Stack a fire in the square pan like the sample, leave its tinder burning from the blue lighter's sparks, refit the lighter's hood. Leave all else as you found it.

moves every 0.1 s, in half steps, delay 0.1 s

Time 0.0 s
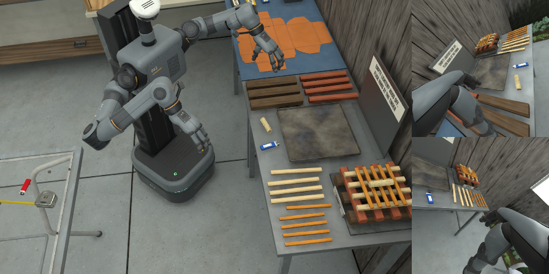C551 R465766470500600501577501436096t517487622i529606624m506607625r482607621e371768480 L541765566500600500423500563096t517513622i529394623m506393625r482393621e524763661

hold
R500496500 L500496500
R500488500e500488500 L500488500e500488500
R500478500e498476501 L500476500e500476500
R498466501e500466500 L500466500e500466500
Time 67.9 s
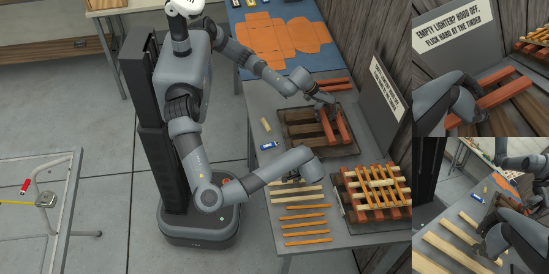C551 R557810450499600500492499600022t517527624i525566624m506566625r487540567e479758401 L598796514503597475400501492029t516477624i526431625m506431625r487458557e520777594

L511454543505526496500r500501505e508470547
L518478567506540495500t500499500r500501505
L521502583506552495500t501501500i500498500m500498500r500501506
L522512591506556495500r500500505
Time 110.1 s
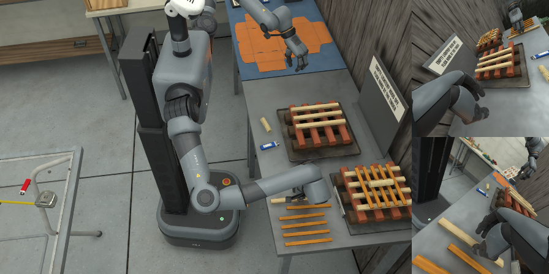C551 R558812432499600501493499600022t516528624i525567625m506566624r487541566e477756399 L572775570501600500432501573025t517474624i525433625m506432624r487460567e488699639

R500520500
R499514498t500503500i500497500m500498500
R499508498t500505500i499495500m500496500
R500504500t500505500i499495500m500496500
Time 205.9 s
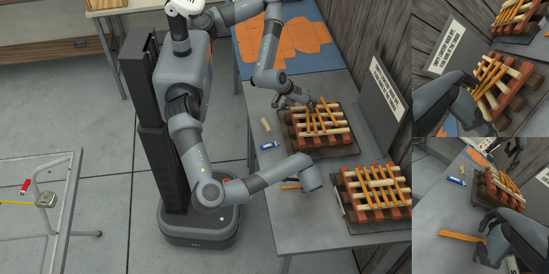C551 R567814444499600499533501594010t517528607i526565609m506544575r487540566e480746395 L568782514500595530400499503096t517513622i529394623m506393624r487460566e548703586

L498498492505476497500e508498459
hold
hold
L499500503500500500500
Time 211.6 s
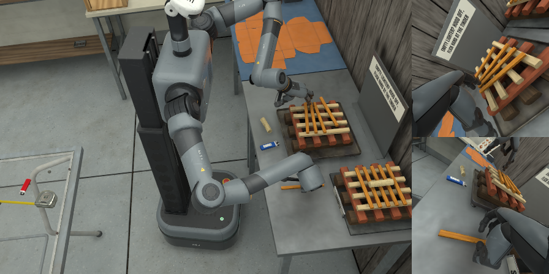C551 R567814444499600499533501594010t517528607i526565609m506544575r487540566e480746395 L567784525497595532400500492096t517513622i529394623m506393624r487460566e546703592

hold
hold
hold
hold
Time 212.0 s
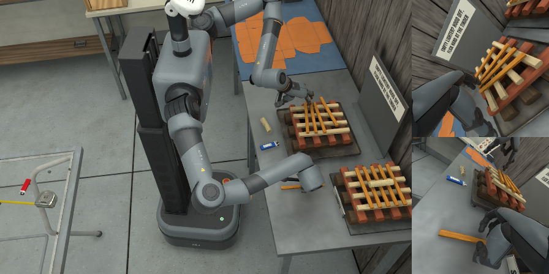C551 R567814444499600499533501594010t517528607i526565609m506544575r487540566e480746395 L567784524497595532400500492096t517513622i529394623m506393624r487460566e546703592

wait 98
L500502500
L501506497506498504500
L503510497512496508500
L503512497510498507500
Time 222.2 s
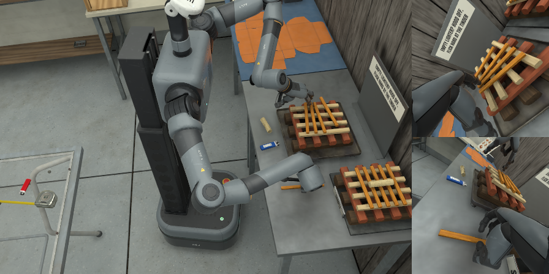C551 R567814444499600499533501594010t517528607i526565609m506544575r487540566e480746395 L567785524495594535400498491096t517513622i529394623m506393624r487460566e547703589

L501512497
L494508501
L487506501500500500500
L485504500
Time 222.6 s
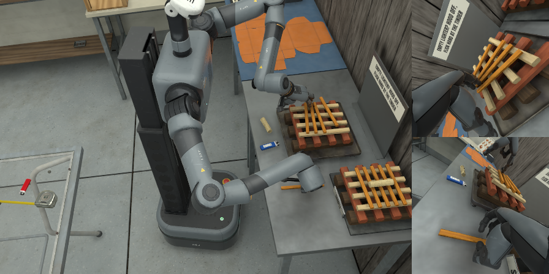C551 R567814444499600499533501594010t517528607i526565609m506544575r487540566e480746395 L567786524493592538401497490096t517513622i529392623m506393624r487460566e548704587

L487504500
L486500498
L484500499
L485500500
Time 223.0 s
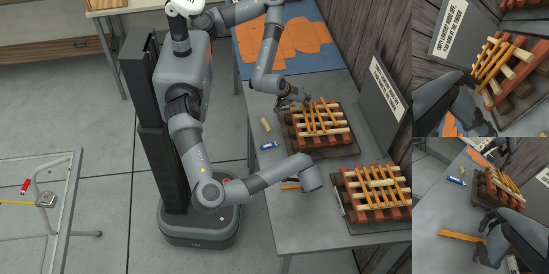C551 R567814444498600499533501594010t517528607i526565609m506544575r487540566e480746395 L564787524493592538401497490096t517513622i529394623m506393624r487460566e548705587

L487498500
L495490498
L506482495
L524484489
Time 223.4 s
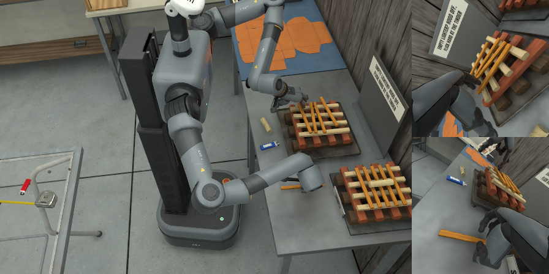C551 R567814444499600499533501594010t517528607i526565609m506544575r487540566e480746395 L562786523493592538401497490096t517513622i529394623m506393624r487460566e548704587

L538490482
L544496480e503496483
L542498481e503498479
L529504487e503502483
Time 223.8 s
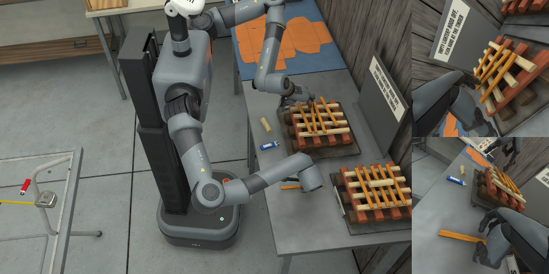C551 R567814444499600499533501594010t517528607i526565609m506544575r487540566e480746395 L569784520493592538401497490096t517513622i529394623m506393624r487460566e548704585

L515510493
L506514499
L500512500
L494508501
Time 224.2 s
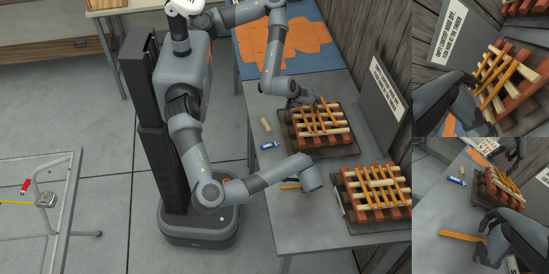C551 R567814444499600499533501594010t517528607i526565609m506544575r487540566e480746395 L573786518493592538401497490096t517513622i529394623m506393624r487460566e549705582

L488504499
L484504499
L484502499
L493492499
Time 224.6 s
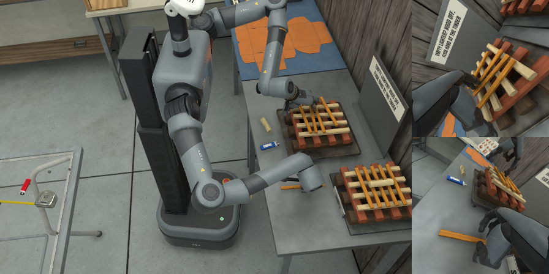C551 R567814444499600499533501594010t517528607i526565609m506544575r487540566e480746395 L571787518494592538401497490096t517513622i529393623m506393624r487460566e549705582

L506482499
L530478497492498502500
L548482495485498505500
L558486493481498507500
